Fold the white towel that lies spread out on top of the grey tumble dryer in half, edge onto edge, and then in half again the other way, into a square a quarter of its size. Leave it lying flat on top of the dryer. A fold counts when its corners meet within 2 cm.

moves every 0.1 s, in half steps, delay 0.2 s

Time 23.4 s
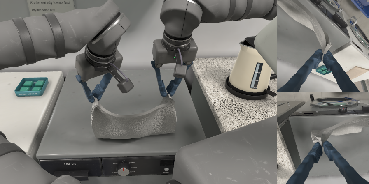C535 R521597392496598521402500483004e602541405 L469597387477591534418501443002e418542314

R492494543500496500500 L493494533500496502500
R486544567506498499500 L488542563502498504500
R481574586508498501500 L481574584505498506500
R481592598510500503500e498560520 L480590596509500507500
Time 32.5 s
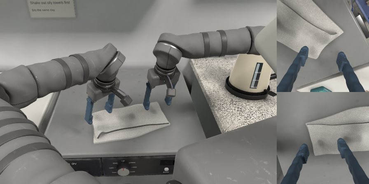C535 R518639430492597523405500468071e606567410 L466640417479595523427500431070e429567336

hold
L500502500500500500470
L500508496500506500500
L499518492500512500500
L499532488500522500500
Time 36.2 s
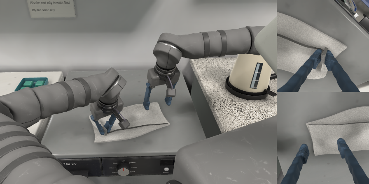C535 R518639430492597523405500468071e606567410 L469657415484595525414499449004e428576335

L481464488483500514500
L481474488485500513500
L483482489487500511500
L489488493
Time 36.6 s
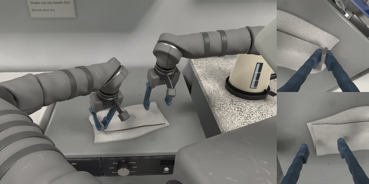C535 R518639430492597523405500468071e606567410 L467651413477596518415489449004e430570338

hold
hold
hold
hold
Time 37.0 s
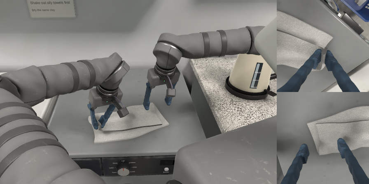C535 R518639430492597523405500468071e606567410 L465648412473596512415483450004e432566340

L500500500500500500540
L500500500500500500540
L500500500500500500540
L500500500500500500540
L500500500500500500540
L500500500500500500534
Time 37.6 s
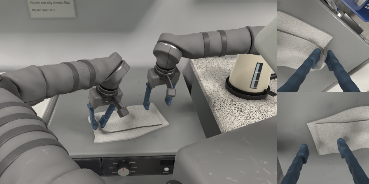C535 R518639430492597523405500468071e606567410 L465648412473596512415483450023e432566340

hold
hold
hold
hold
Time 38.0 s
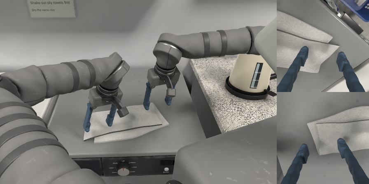C535 R518639430492597523405500468071e606567410 L465648412473596512415483450070e432566340

hold
L500498500
L500496500
L500486500
L500476500
L500460500
L500448500
L500456500
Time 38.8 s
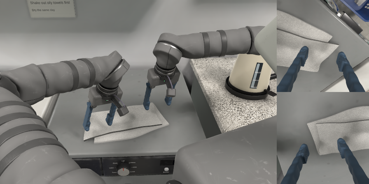C535 R518639430492597523405500468071e606567410 L464647412473596512415483450070e432565339

hold
hold
hold
hold
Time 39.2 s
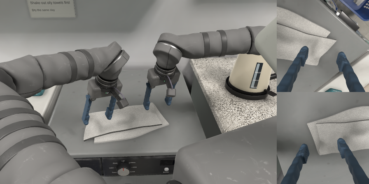C535 R518639430492597523405500468071e606567410 L465640412473596512415483450070e432561339

R498508498502500502470 L494506501504504496470
R496518496506500503500 L488514501507508491500
R493534495509500507500 L478522500515514485500
R493544495513500509500 L470530501519518482500
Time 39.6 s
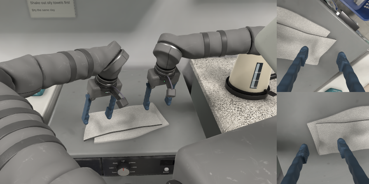C535 R518639430492597523405499468071e606567410 L464640412474596513415484451070e432561339

R493550495513500509500e512542499 L466534501522522478500
R496552496511500507500 L466538501524522478500
R496554496 L468544501522522478500e443564419
R498552498 L474550498520520480500
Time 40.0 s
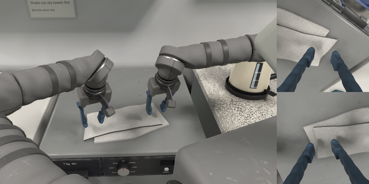C535 R517646429488595529405497468041e608571410 L460645412485596524409497458040e423566330

R498546498 L480552500
R498538498 L488550499
R500526500 L494544501
R500520500 L498536500
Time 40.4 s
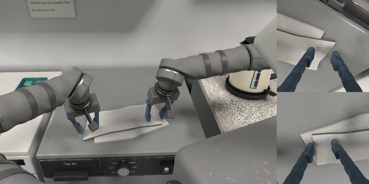C535 R517654429486594531405497468041e608577409 L456652412498594535406510468040e416576319

R500512500 L498526500
R500508500 L500518500
R500506500
L500506500
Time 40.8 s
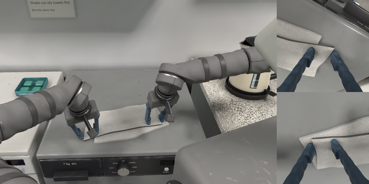C535 R517657429486594531405497468041e608579409 L455658412498594535406510468040e416580318

L500506500500500500500
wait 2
R490502497500502500490 L508506503500500500490
R481502494500502500490 L519506506500500500490
R473502492500500500490 L525506508500500500490
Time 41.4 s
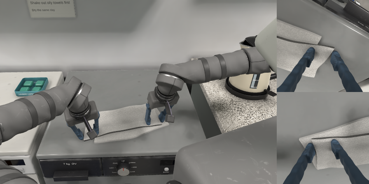C535 R517657429486594531405496468041e608580409 L455658412499593536406511469040e416580318

R475502492 L527506508
R484502495500500500490
R492502497500500500490 L510504503498500500490
R496502498500500500490 L504504500498500500490
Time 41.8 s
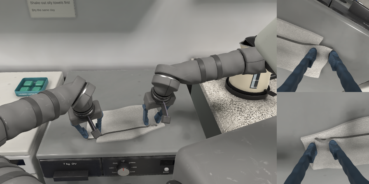C535 R513657428486594531405496468026e604580409 L459658413499593536406511469030e417580319

R498502498500500500490 L502504500498500502490
R500504500500500500494
R500504500500500500494 L500506500500500502490
L500506500500500500490
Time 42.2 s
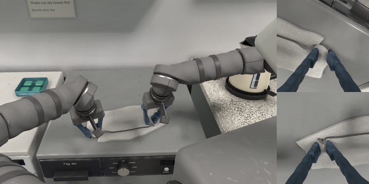C535 R512657427486594531405496469007e603580409 L459658413499593536406511469021e417580320

L500506500500500500490
L500506498498500500491
L500506498498500500495
L500506498498500500495
